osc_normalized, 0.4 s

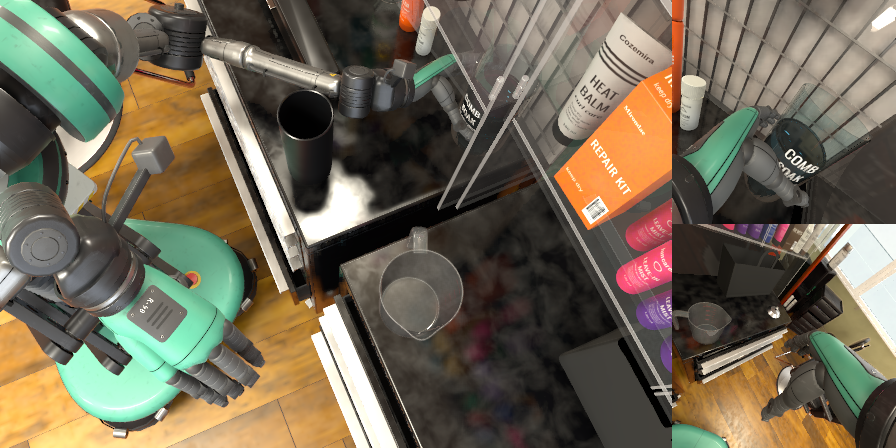R 425 71 386, 0 0 -100, 100 0 0, 96, tips 15 -12 123, 21 106 124, 4 106 125, -13 107 122, -28 104 102. L 485 625 102, 91 19 -38, 20 -98 -1, 96, tips 15 21 118, 21 -114 119, 4 -114 121, -12 -115 117, -28 -112 97. Camera 577 78 1030, -17 24 -96, 81 59 1

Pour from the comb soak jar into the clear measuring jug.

[0.000, 0.000, 0.000, 0.000, 0.000, 0.000, -1.00, 0.000, 0.000, 0.000, 0.000, 0.000, 0.000, 0.000, 0.000, 0.000, 0.000, 0.000, 0.000, 0.000, 0.000, 0.000, 0.074, 0.016, -0.080, 0.002, -0.002, 0.052, -1.00, -0.001, 0.034, -0.012, 0.001, -0.018, -0.006, 0.000, -0.012, -0.001, 0.000, 0.000, 0.000, 0.000, 0.000, 0.000]
